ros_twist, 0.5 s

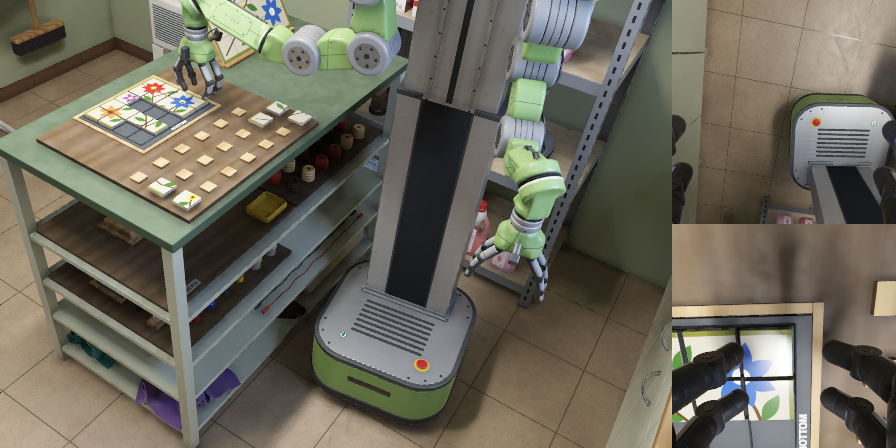R 90 -632 78, -1 0 -100, 17 99 0, 51, tips 18 -34 146, 18 34 147, -18 34 146, -18 -34 146. L 370 271 50, 0 0 -100, 0 -100 0, 126, tips 18 74 147, 18 -74 147, -18 -74 147, -18 74 147. Base. Camera 1449 266 1034, -71 -25 -66, -40 91 8

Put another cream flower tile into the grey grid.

right_twist: {linear: {x: -0.006, y: 0.004, z: 0.003}, angular: {x: 0.00, y: -0.01, z: 0.00}}
right_gripper: {position: 0.051}
right_thumb: {thumb_x: 0.000, thumb_y: 0.000, thumb_z: 0.000}
right_index: {index_x: 0.000, index_y: 0.000, index_z: 0.000}
right_middle: {middle_x: 0.000, middle_y: 0.000, middle_z: 0.000}
right_ring: {ring_x: 0.000, ring_y: 0.000, ring_z: 0.000}
left_twist: {linear: {x: -0.006, y: 0.003, z: 0.001}, angular: {x: 0.00, y: -0.01, z: 0.00}}
left_gripper: {position: 0.126}
left_thumb: {thumb_x: 0.000, thumb_y: 0.000, thumb_z: 0.000}
left_index: {index_x: 0.000, index_y: 0.000, index_z: 0.000}
left_middle: {middle_x: 0.000, middle_y: 0.000, middle_z: 0.000}
left_ring: {ring_x: 0.000, ring_y: 0.000, ring_z: 0.000}
cmd_vel: {linear: {x: -0.045, y: 0.036}, angular: {z: -0.150}}
